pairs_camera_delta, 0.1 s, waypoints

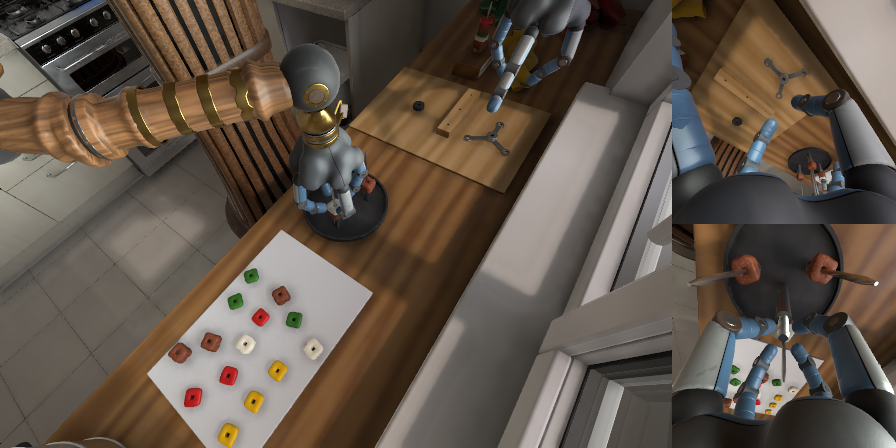R -4 -51 649, 11 51 86, 47 73 -49, 39, tips 0 -30 177, 29 0 177, 0 28 176, -29 0 177. L 391 -323 653, 11 51 85, 79 47 -38, 36, tips 0 28 179, 146 0 157, 0 -28 179, -146 0 157. Camera 637, -11 -50 -86

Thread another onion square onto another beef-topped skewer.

R: position x=-9 y=-36 z=-66 rotation rx=+0.1 ry=-0.1 rz=+0.0 grip=+10 thumb thumb_x=+0 thumb_y=-4 thumb_z=+2 index index_x=+6 index_y=+0 index_z=+2 middle middle_x=+0 middle_y=+6 middle_z=+2 ring ring_x=-6 ring_y=+0 ring_z=+2 | L: position x=+0 y=-1 z=+0 grip=-1 thumb thumb_x=+0 thumb_y=+0 thumb_z=+0 index index_x=+0 index_y=+0 index_z=+0 middle middle_x=+0 middle_y=+0 middle_z=+0 ring ring_x=+0 ring_y=+0 ring_z=+0
